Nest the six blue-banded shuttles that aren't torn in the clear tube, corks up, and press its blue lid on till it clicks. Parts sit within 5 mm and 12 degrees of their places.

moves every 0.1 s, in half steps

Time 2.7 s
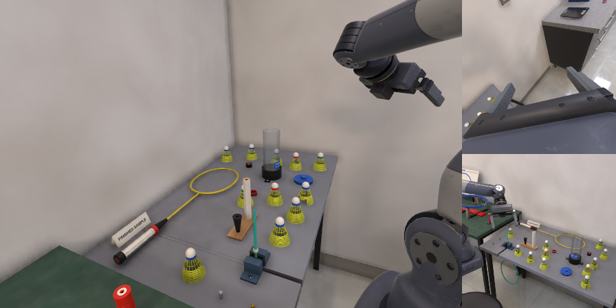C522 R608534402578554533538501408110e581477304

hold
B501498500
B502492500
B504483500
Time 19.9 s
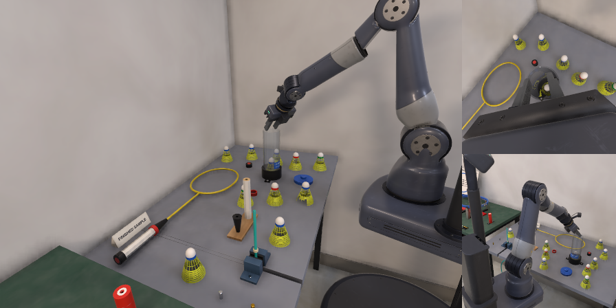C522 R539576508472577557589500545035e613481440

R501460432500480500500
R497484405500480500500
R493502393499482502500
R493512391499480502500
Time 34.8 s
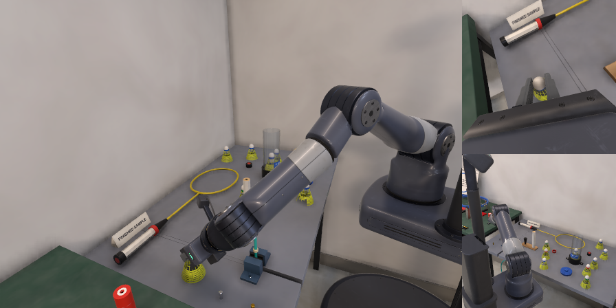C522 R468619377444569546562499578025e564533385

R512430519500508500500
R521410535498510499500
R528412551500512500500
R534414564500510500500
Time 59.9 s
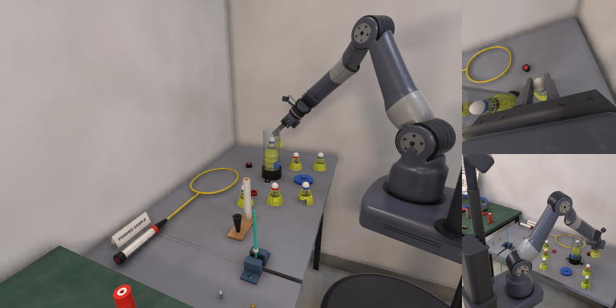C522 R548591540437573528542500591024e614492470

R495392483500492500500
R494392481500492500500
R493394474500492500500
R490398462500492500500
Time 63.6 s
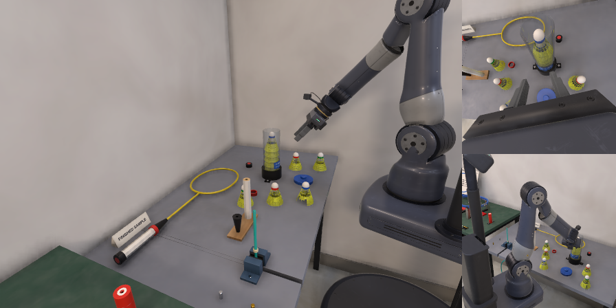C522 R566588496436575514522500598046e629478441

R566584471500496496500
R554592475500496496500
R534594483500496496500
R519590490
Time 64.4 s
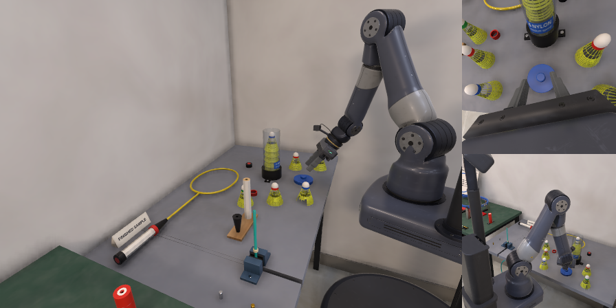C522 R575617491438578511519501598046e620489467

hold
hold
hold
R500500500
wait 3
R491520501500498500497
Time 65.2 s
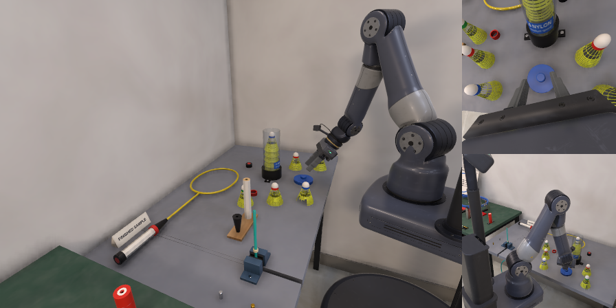C522 R575618491438578511519501598046e620489467

R482538502500498500495
R480544503
R484538503500500500495
R487528501
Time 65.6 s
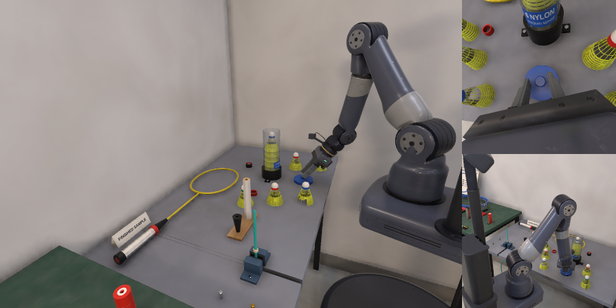C522 R571627491438578511518501598036e613496476

R491522501
R496512500
hold
R501502498500500500478
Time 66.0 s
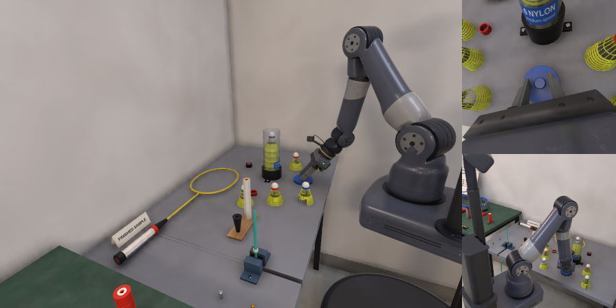C522 R570629492438578511518501598032e611499478

R501502498
hold
hold
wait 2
R500468500
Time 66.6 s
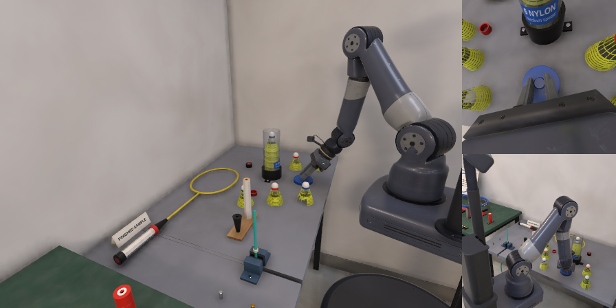C522 R570629491438578511518501598023e611499478

R497432501500498500500
R496406500500496500500
R493396502
R492390505500498500500
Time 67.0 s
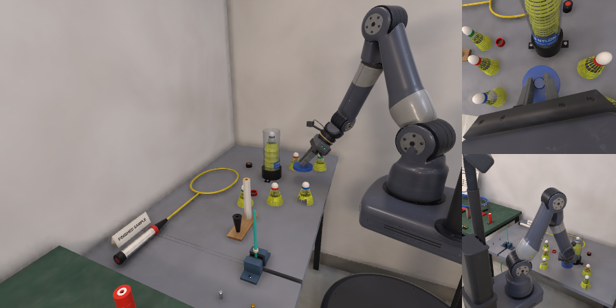C522 R569610492438578510516501599023e620485460

R489390507500496500500
R486390508
R482394508497498501500
R474396512497496501500
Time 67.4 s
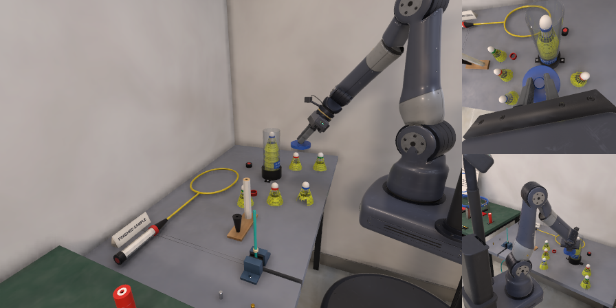C522 R565586494438578508514501599023e630478440

R463400518
R447416527500496500500
R429432536500496500500
R416458544
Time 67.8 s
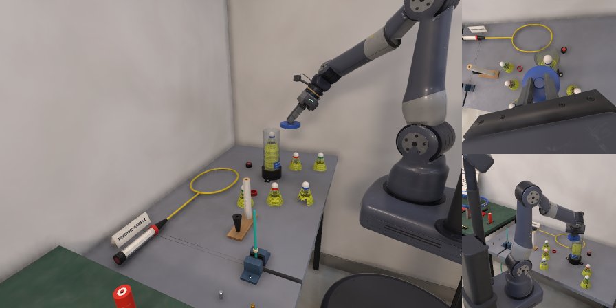C522 R554567500438578506511501599023e630477437

R413484545499498502500
R432510535499496502500
R458528523
R479530511
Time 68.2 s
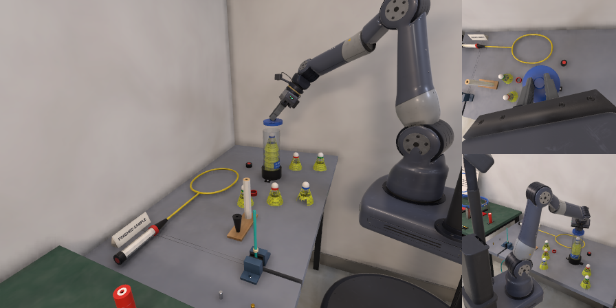C522 R539568508438578504509502600023e621481447

R494524504
R503512499
hold
hold
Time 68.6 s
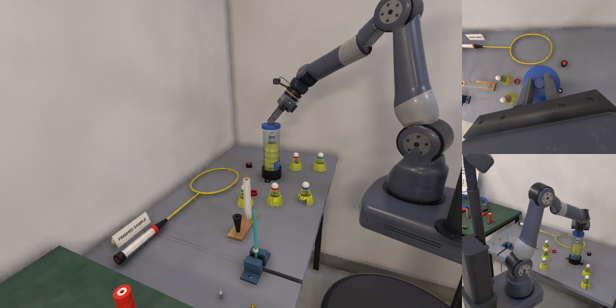C522 R538572508438578505509501600023e619482449

R504506501
R503514503
R503518503
R504518500
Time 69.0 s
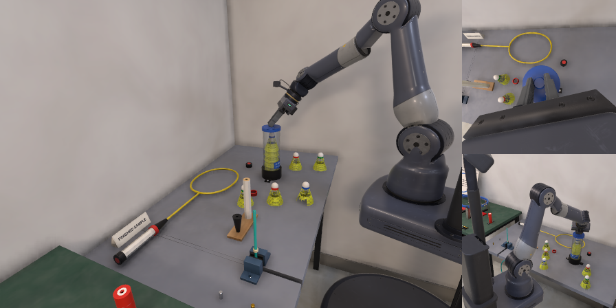C522 R538575509438578505509501600023e619482450

R503516499
R500516500
R500510500
R503502499
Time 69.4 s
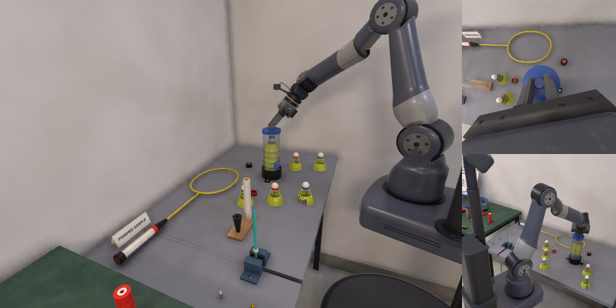C522 R538577509437578505509501600023e618483451

hold
hold
R500510500
R500518500
R500526500
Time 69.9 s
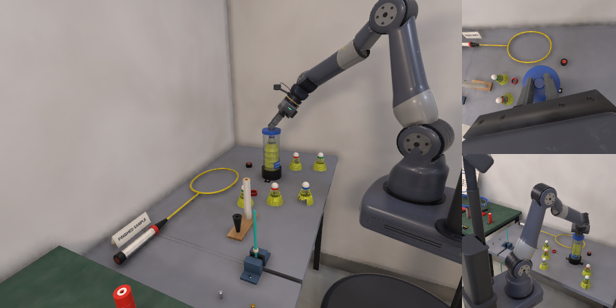C522 R538578509437577505509501600023e618483452

R500532500
R500534500
R500532500
R501520498
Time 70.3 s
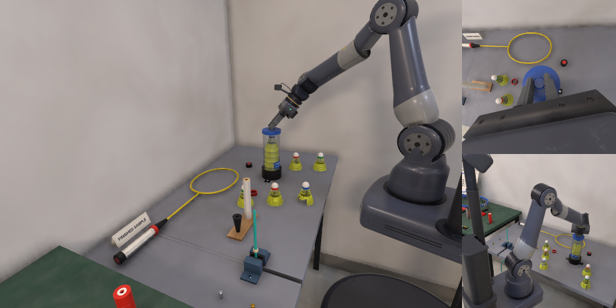C522 R538578509436576505509501600023e617483452

R501506498
R501496498
R501486498
R501486498
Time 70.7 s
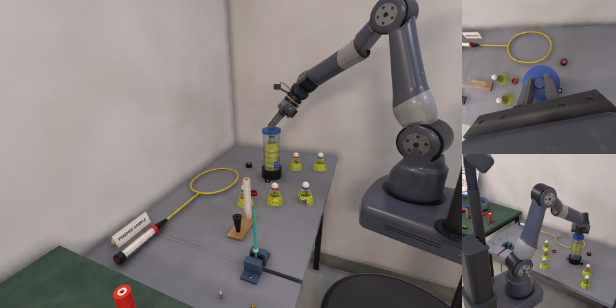C522 R538577509437578505509501600023e618483451

R503492499
hold
hold
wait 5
R503510499
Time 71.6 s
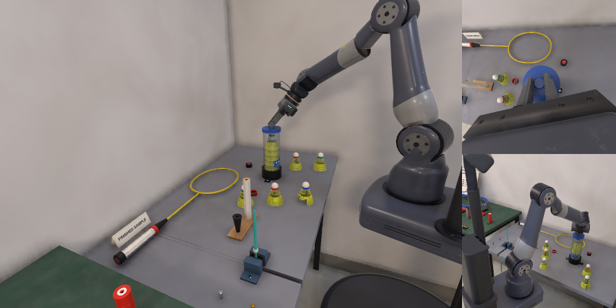C522 R538576509437578505509501600023e618482451

R503518499500500500514
R503514499
hold
hold
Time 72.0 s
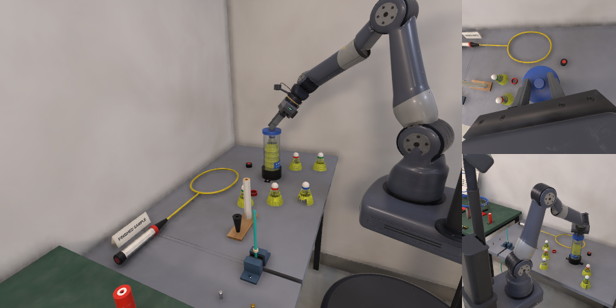C522 R539578508437577505509501600036e618483451

R505502498
R516478497
R536452496
R564444494
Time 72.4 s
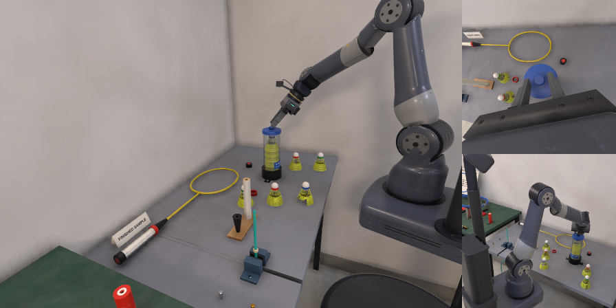C522 R542573508437578505509501600037e621481448

R586454491
R590464493
R581476494
R562486495
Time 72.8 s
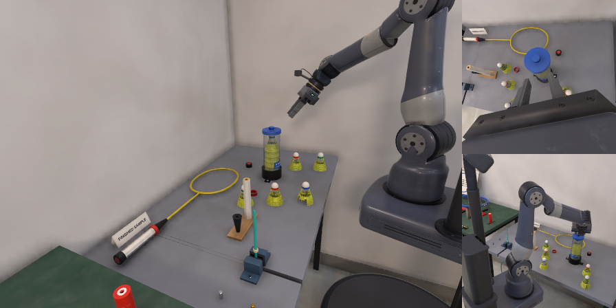C522 R560565506437577505509501600037e631478438

R542490496
R520494499
R506498500
hold
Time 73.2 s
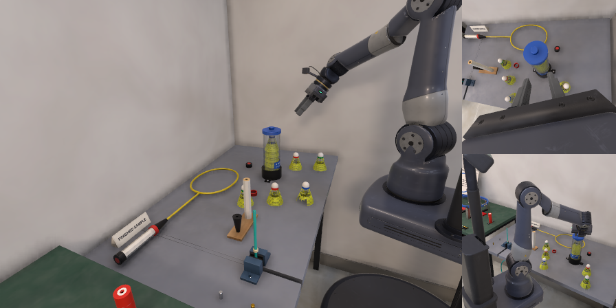C522 R566563506437578505509501600037e633477436

hold
hold
hold
R500500500
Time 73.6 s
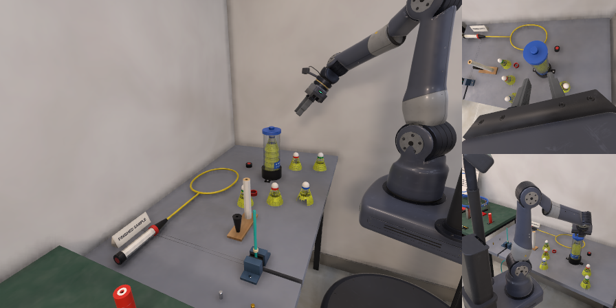C522 R566563506437578505509501600037e633477436

hold
R500500500
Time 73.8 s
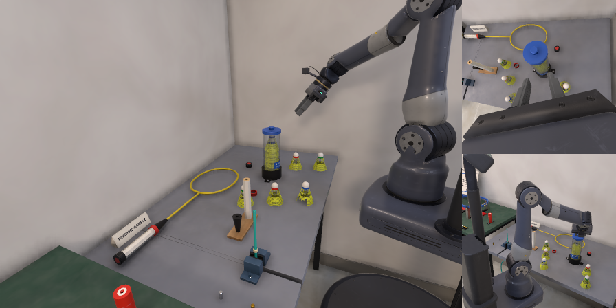C522 R566563506437578505509501600037e633477436

hold
hold
hold
hold
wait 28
done
